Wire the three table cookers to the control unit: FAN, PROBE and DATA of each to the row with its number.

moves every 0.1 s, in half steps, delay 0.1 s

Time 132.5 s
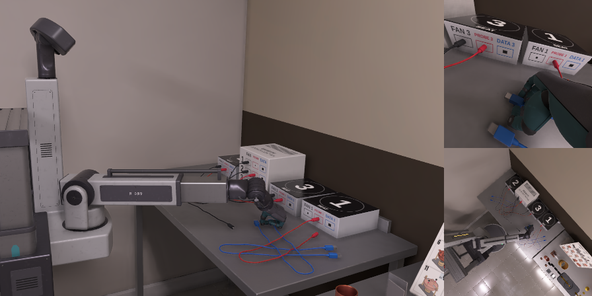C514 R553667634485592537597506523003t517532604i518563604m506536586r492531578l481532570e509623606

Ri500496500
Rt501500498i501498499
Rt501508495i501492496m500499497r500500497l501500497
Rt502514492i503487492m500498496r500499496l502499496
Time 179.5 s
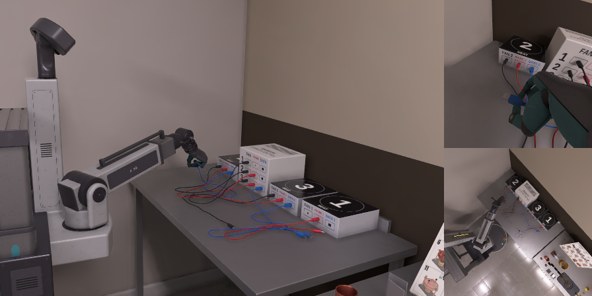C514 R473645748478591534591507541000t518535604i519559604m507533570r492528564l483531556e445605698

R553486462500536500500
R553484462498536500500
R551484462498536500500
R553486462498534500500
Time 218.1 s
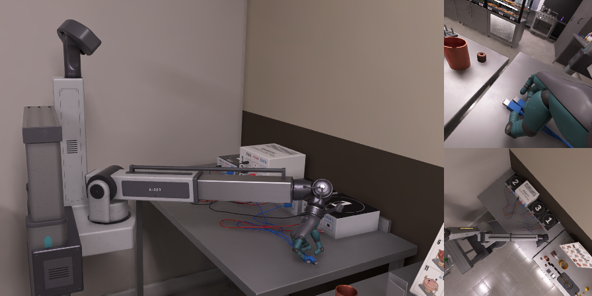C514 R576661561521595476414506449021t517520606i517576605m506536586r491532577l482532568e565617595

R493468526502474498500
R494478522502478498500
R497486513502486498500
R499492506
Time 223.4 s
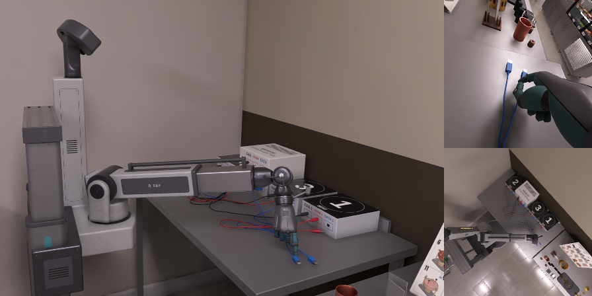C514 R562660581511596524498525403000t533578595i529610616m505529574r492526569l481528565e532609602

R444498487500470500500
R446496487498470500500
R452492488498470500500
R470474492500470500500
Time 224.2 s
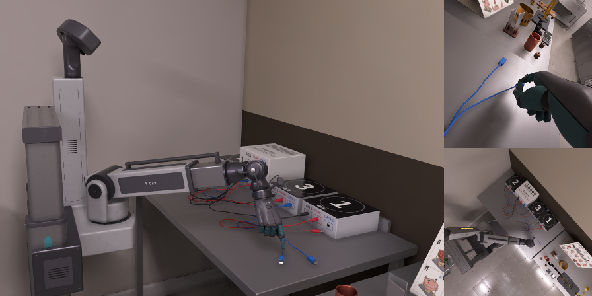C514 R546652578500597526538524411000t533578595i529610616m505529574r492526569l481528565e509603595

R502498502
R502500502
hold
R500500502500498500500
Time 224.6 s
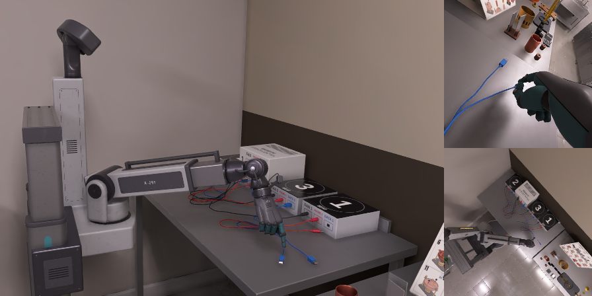C514 R546651577500597526539524411000t533578595i529610616m505529574r492526569l481528565e509602595

R503500503500494500500
R506500507500490500500
R509498512502484500500
R512498518502478500500
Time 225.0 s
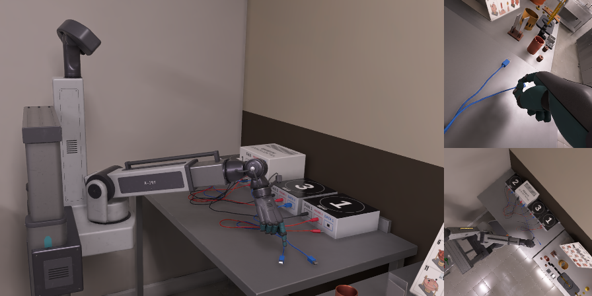C514 R546651579499597526545524414000t533578595i529610616m505529574r492526569l481528565e508602595

R515496521502472498500
R517496523501466496500
R520496524503464497500
R520498524503464497500
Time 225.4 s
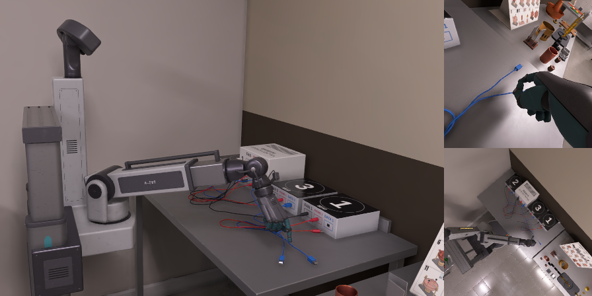C514 R549650583494596526564524427000t533578595i529610616m505529574r492526569l481528565e509602595

R521496522501464496500
R523496522501464496500
R523498522503464497500
R525498519503464497500
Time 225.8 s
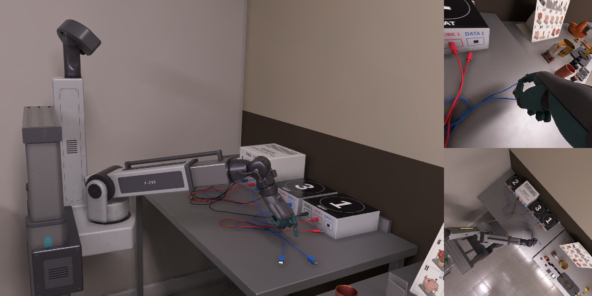C514 R554649588489596525582523448000t533578595i529610616m505529574r492526569l481528565e511601594

R527496519503466497500
R527496521503466497500
R529498520502464498500
R531498520502464498500
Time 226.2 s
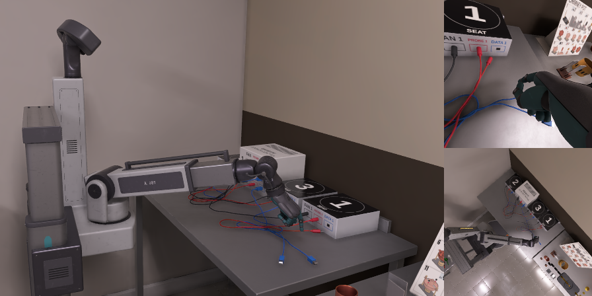C514 R559648592484596523594523473000t533578595i529610616m505529574r492526569l481528565e517601592

R531498522503464497500
R533498522503464495500
R535500519503466495500
R535500519503468497500
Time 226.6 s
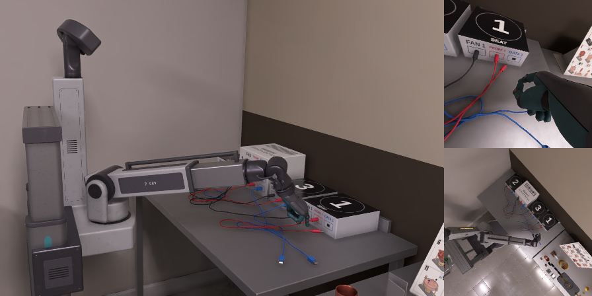C514 R565648596480596520598521497000t533578595i529610616m505529574r492526569l481528565e525600590

R536502523502466500500
R541506528502466500500
R544510532502468500500
R544514534502468500500
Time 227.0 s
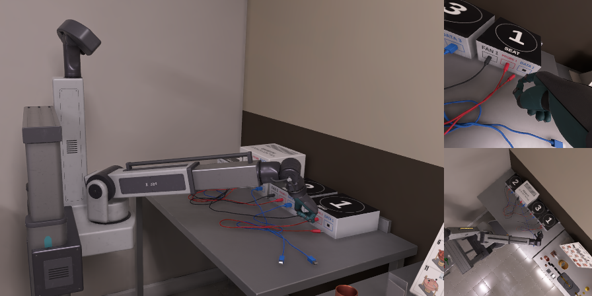C514 R573649601476596516595520523000t533578595i529610616m505529574r492526569l481528565e536601590

R536512525502476500500
R524506517502484500500
R510502510
R503500503500498500500
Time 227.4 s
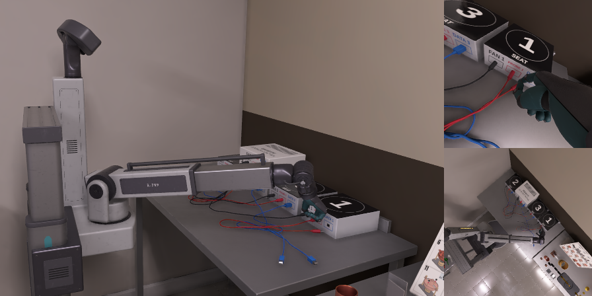C514 R581651607474596512589519541000t533578595i529610616m505529574r492526569l481528565e547603592

R500500500
hold
R500502502
R501508504
R500516508
R499524513
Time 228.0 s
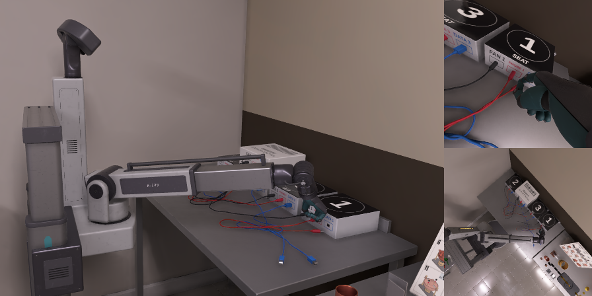C514 R581651607474596512589519542000t533578595i529610616m505529574r492526569l481528565e547604592

R499528516
R501526514
R500522510
R500522508
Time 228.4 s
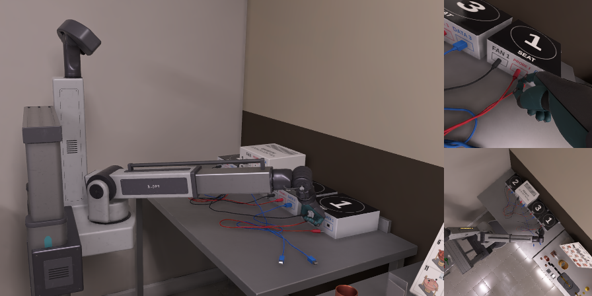C514 R580657610473596512589519542000t533578595i529610616m505529574r492526569l481528565e547609594

R499520504
R499512494
R500504482
R499500476
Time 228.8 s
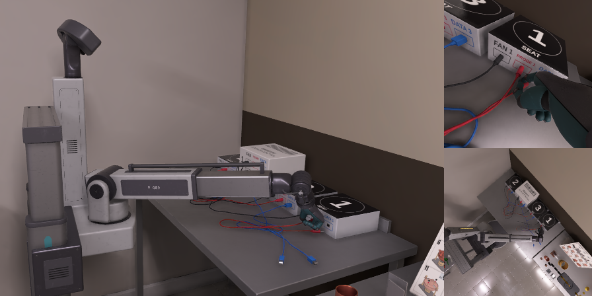C514 R580661611474596512589519542000t533578595i529610616m505529574r492526569l481528565e546612595

R499500476
R499500476
R497500476
R497500474
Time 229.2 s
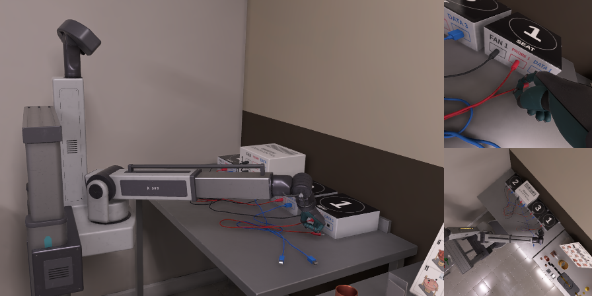C514 R580661605474596512589519542000t533578595i529610616m505529574r492526569l481528565e546612590

R494500473
R494500473
R492500473
R490500473
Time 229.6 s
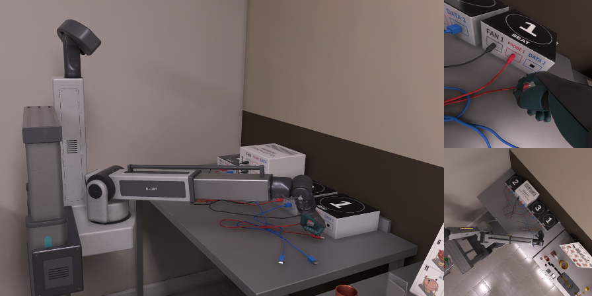C514 R579661599474596512589519542000t533578595i529610616m505529574r492526569l481528565e545612585

R490498473
R491494477
R492488483
R497474495
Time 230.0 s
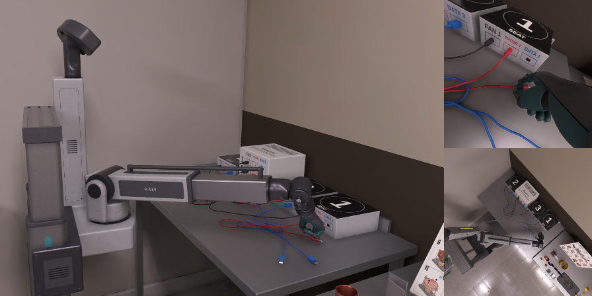C514 R576661593474596512589519542000t533578595i529610616m505529574r492526569l481528565e543612580

R501460504
R504464507
R503474505
hold
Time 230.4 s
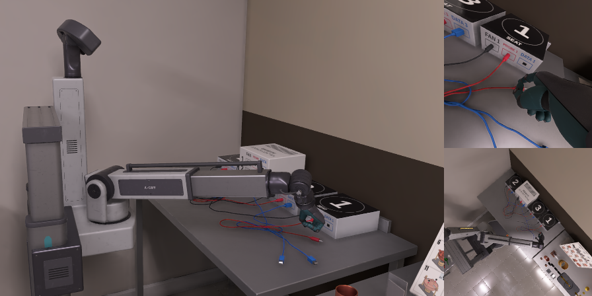C514 R576654593474596512589519542000t533578595i529610616m505529574r492526569l481528565e543606580

R500496502
hold
hold
hold
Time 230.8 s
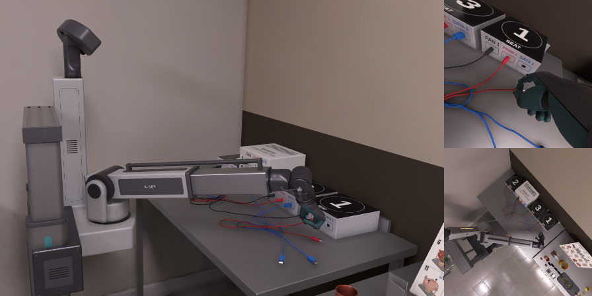C514 R576652593474596512589519542000t533578595i529610616m505529574r492526569l481528565e543604580

Rt500493507i498499500m500500501
Rt497469523i494497502m500502504r500501501
Rt492445529i491495503m501504508r500502504l501501501
Rt487424520i490494502m501504508l501502504
Rt487440507m501504507r500503507l501502503
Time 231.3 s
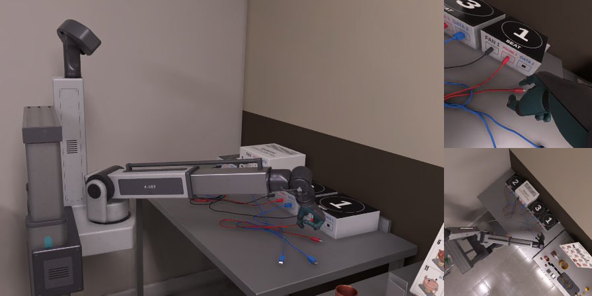C514 R576652593474596512589519542013t529541621i521607618m506532580r492528571l481529565e543604580

Rt489462498i496498500m500504506
Rr499502504l501501502
Ri499500500r499502502l501502503
hold
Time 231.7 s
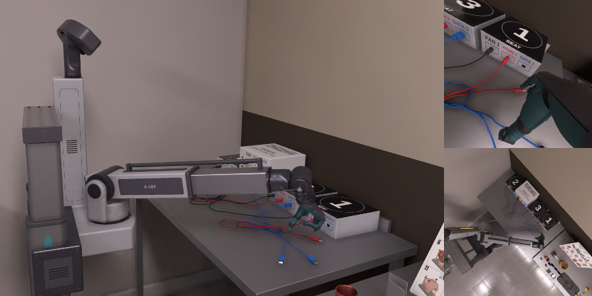C514 R576652593474596512589519542062t516492623i516604618m506536586r492530577l482530568e543604580

Rt499501500i499491502
R502500502500506500500t500505500i500481495l500501501
R502500502500512498500t500509500i500479490
R501500504502518498500t500511500i501483486
R499500506502522498500t500509498i502488490
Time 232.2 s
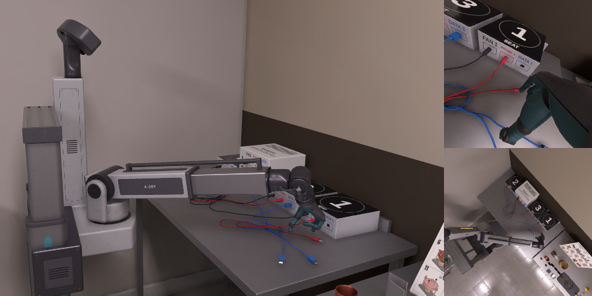C514 R576652593475596513591519538050t515496622i515586615m506536587r491532579l482532570e542604580

R501500506499528496500t500510492i502490495
R501500506499534496500t500510488i501491499
R502500508501536496500t500510487
R502498508501536496500t501510491i501495500
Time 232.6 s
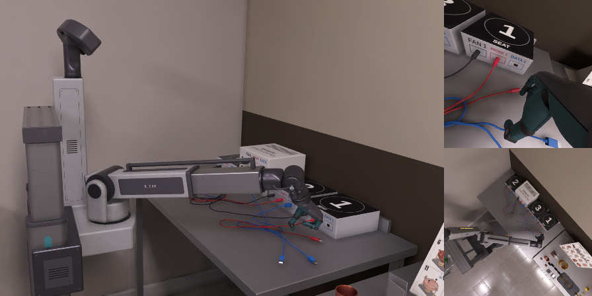C514 R577652594480596519597516517030t516509615i517572605m506536587r491532579l482532570e537605584

R502498508499536496500t501510493i500497499
R502500508499536496500t501510496
R502500508501536494500t501507498
R502500508501536494500t500502500i501496499m500500499r500499498l501500499
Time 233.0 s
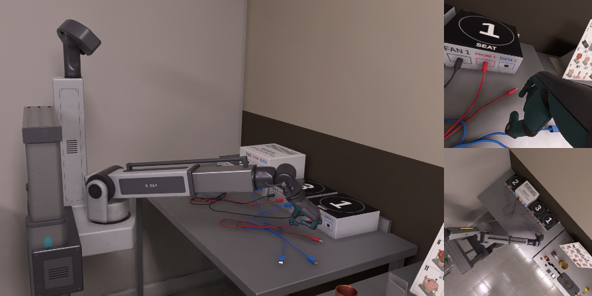C514 R577652596489597524599513490015t516521605i518568605m506536587r491532579l482532570e531605590

R502500508499538496500t500499500i500500501m500501500r500500499l501500500
R502500508499538496500t501502499i500501500m500501500
R502500508499536496500t501502499i500499500m500500501
R502500508499536496500t501506498i501494497m500498497r500499497l501500498
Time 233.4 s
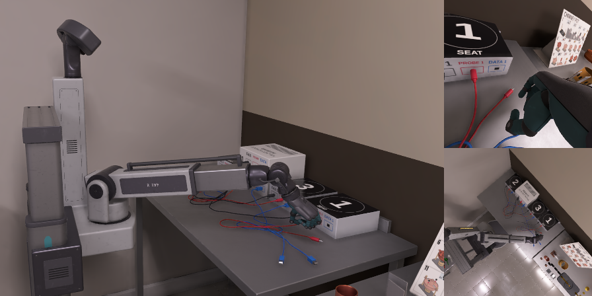C514 R578652598500597525592510462013t517524604i518567605m506537587r491532578l482532570e527606598

R502500508501536496500t500502500i500501500m500499500r500499500l500500501
R502500508501536496500
R502500508499536496500t500500501r500500501
R502500510499536496500m500501501
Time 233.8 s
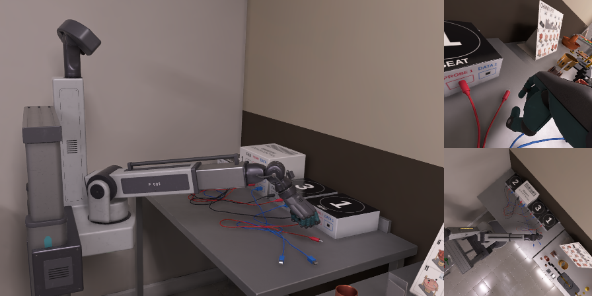C514 R578652599511596525578507438008t518528604i518566605m506536586r491531578l482532570e525607605

R502502508501536496500
R502502508501536496500
R502500508499538496500
R504500509499536496500
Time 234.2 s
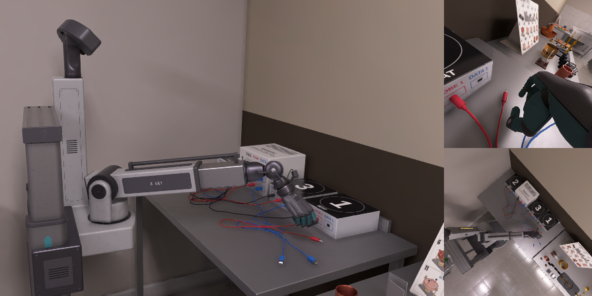C514 R579652600521596521558505419009t518528604i518568605m506536587r491531579l482532570e525608613

R504500507499536496500
R502500510501536496500
R502502508501538496500
R504502507502538498500
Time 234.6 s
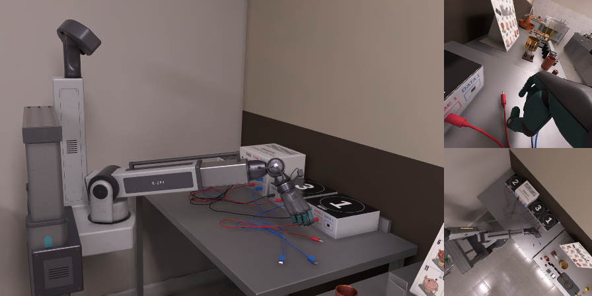C514 R579651602528595514537503407009t518528604i518568605m506537587r491531579l482532570e528608621

R504500507500536498500
R504500507499536496500
R504502507501536496500
R503502505501536496500
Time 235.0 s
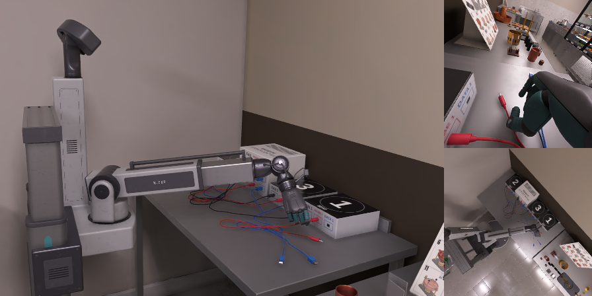C514 R580652603535594505505503400009t518528604i518568605m506537587r491531579l482532570e533609628

R503502505499536496500
R503502505499536496500
R503504505502536498500
R503506505502534498500
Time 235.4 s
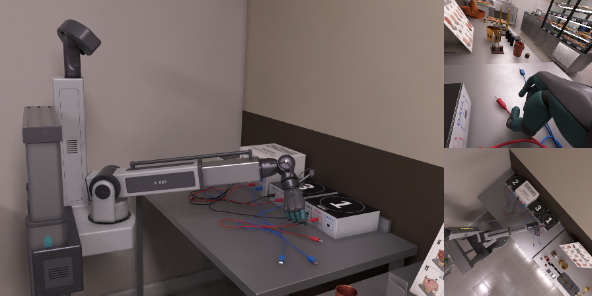C514 R580652604538592495477504403009t518528604i518568605m506537587r491531579l482532570e540610633

R508518507500526498500
R509532506500516498500
R509534502
R508526498
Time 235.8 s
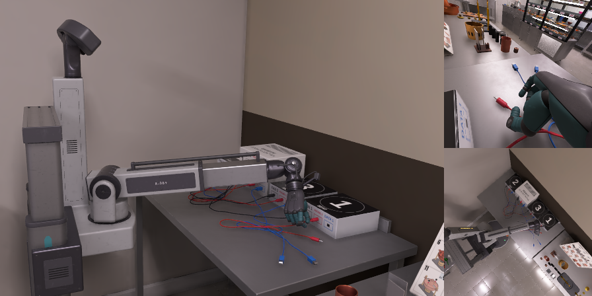C514 R582656605538591487458505409009t518528604i518568605m506537587r491531579l482532570e547613636

R503514497
hold
hold
hold
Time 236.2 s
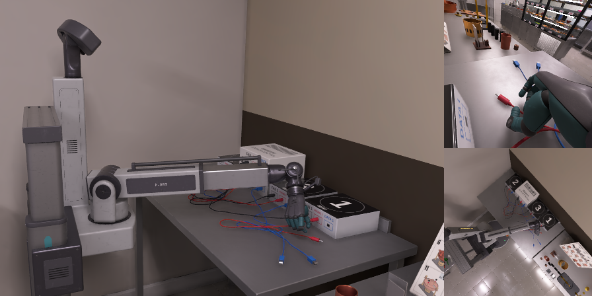C514 R582659605538591487458505409009t518528604i518568605m506537587r491531579l482532570e547616636

R507504496
R515510493
R522516489500498502500
R526522488500496502500
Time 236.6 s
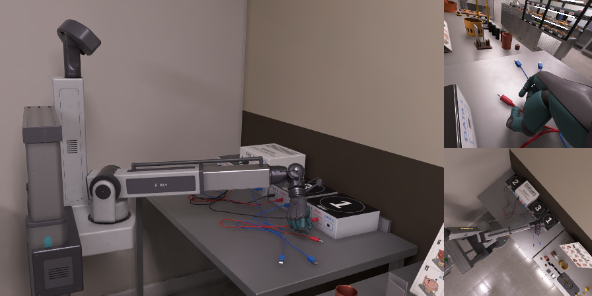C514 R584661603538592488458505409009t518528604i518568605m506537587r491531579l482532570e549617635

R522524489
R515524493
R507520496
R503516497
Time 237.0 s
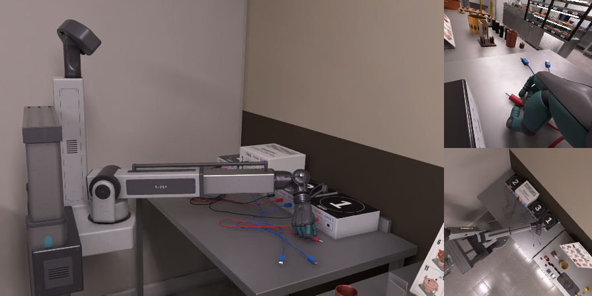C514 R589666601538592488460505409009t518528604i518568605m506537587r491531579l482532570e553621633

hold
Ri499500501
R502506502t500502500
Rt500505500i500497501
hold
Rt500504500i500497501
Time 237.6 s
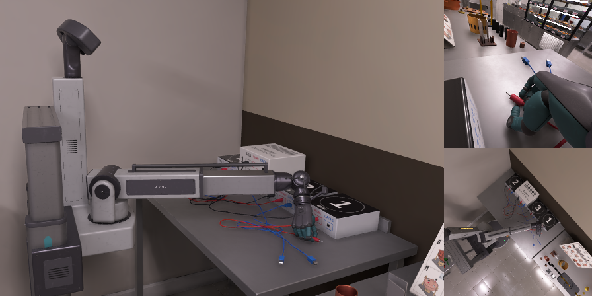C514 R589667601538592488460505409006t518530604i518566604m506537587r491531579l482532570e554623633

Ri500497501
Ri500497501
Rt500502500i501496501
Rt500499500i500500501
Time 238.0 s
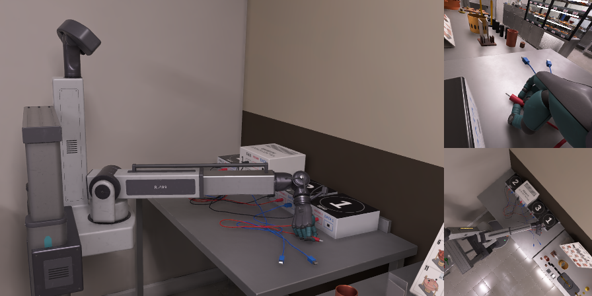C514 R589667601538592488460505409000t518534604i519561604m506537587r491531579l482532570e554623633

Rt500505497i501495498m500499498r500500497l501500499
Rt501511493i502490494m500498496r500499496l502500497
Rt502516491i503486491m500498496r500499496l502499496
R502496502t502514492m500498496r500499496l502499496
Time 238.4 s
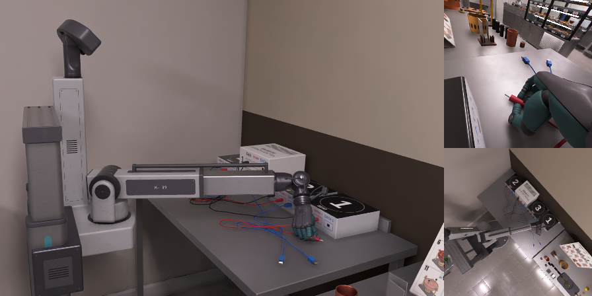C514 R589667601538592488460505409000t518535603i520559603m506536585r491531577l482532569e554623633

R502488500t502516492i503486491m500498496r500499496l501499496
R500476500t502514493i503487493m500498496r500499496l501499496
R500468500t501509496i502492496m500499496r500499496l501499496
R500472500t501506497i501494497m500499496r500499496l501500496
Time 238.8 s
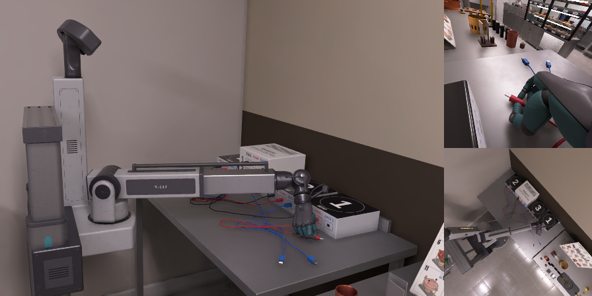C514 R589665601538592488460505409000t518536603i519558603m506533580r491530573l483530563e554621633

R500482500m500499496r500499496
R502490500i501493496m500499496r500499496
Rm500499496r500499496l500501498
hold
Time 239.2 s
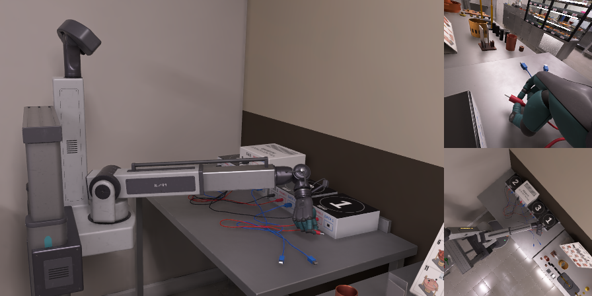C514 R589660601538592488460505409000t518536604i519559604m507532576r492529569l484530559e554617633

Rm500500497r500500496
R498500502
R493494508500498500500
R486488513500496500500m500501498r500500497
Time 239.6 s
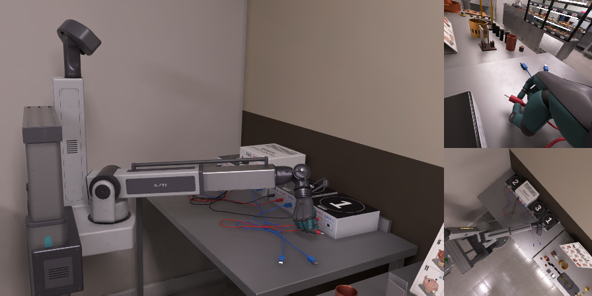C514 R589660601538592488460505409000t518536604i519559604m507532572r492528566l483531557e554617633

R476480523500492500500
R464472534500488500500
R454464543500486500500
R447458550500484500500
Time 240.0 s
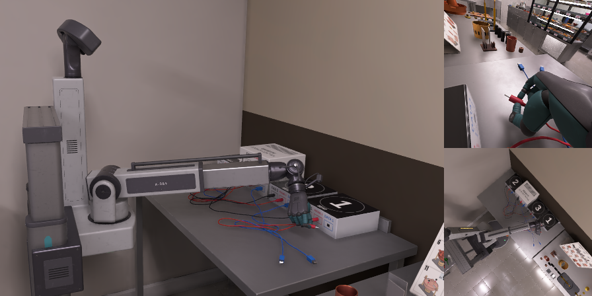C514 R585657605539592490464505407000t518536604i519559604m507533570r492528565l483531557e546613637

R443458559500482500500t501508495i501491494r500501498l501500500
R438458562500480502500t501507496i501492495
R437462567500480502500t501509495i502490494
R437468569502480500500t501511494i502489494l500500501
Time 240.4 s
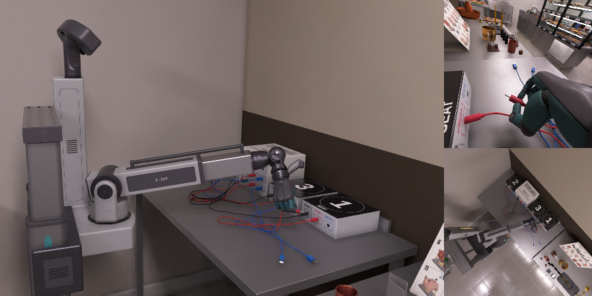C514 R570646619540592496479505402000t518536604i519559603m507533570r492529565l483531556e529605646

R438472573502480500500t502513493i503488492
R438476575500480502500t502514492i503486491
R439480578500480502500t502516491i503485490
R443482580500480500500
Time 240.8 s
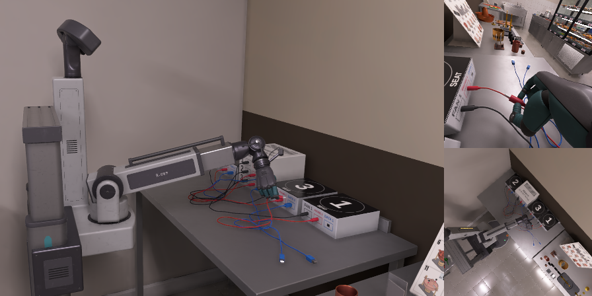C514 R556640635540592502494505400000t518536604i519559603m507533570r492529564l483531556e511600656

R446484581500480500500t503516490
R448486583500480502500
R450488584502480502500
R455490587502480502500
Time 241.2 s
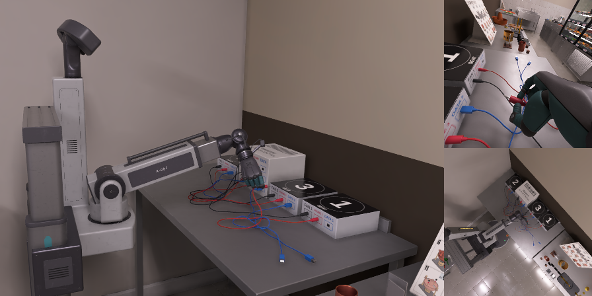C514 R543636653539592508509505401000t517536604i520558603m507533570r492529564l483531556e496598668

R460490590500480502500
R465492593500480502500
R471494594502480502500
R476494591502482500500
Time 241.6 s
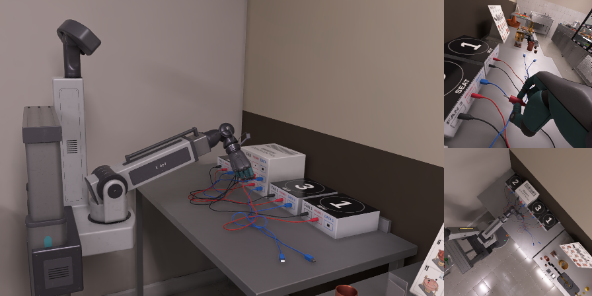C514 R533634673537592514524505403000t517536604i520558603m507533570r492529564l483531556e485596681

R482494578500484500500
R489494562500486502500
R494496548502490502500t504514491i502487491
R498498539502492500500t503509494i501492495m500500499r500500498l501500500
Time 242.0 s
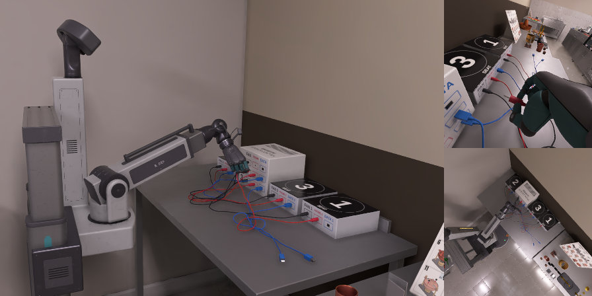C514 R528632691535592518536505407000t517536604i520558603m507533570r492529564l483531556e479595692

R500498539500492500500t502507496i500494497
R500498537500492502500
R502498538502490502500
R504496538502490500500
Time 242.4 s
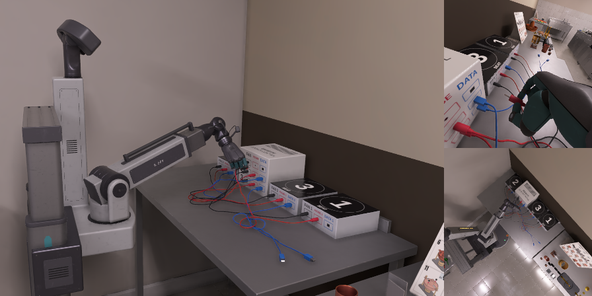C514 R527632700533592520541505409000t518536604i519559604m507532570r492529564l483531556e478594698

R504496536500492500500
R504498536500492500500
R504500538502492500500
R506502538502492500500
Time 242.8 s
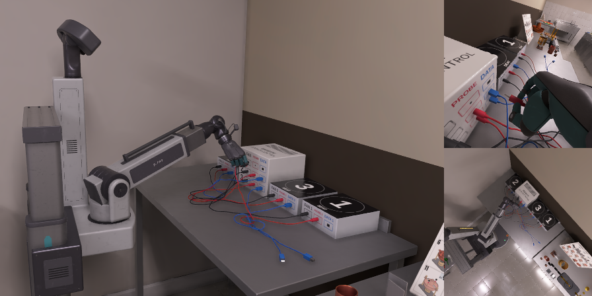C514 R528631709532592523548505412000t518536604i519559604m507532569r492529564l483531556e478593704

R508508535500492500500
R509514531500494500500
R508518521
R508518509
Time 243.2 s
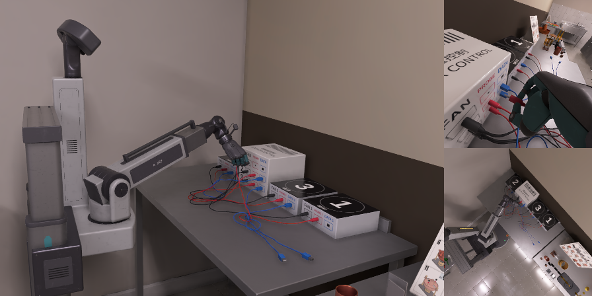C514 R529633717531592525552505415000t518536604i519559604m507532569r492529564l483531556e479594710

R507512503
hold
hold
hold
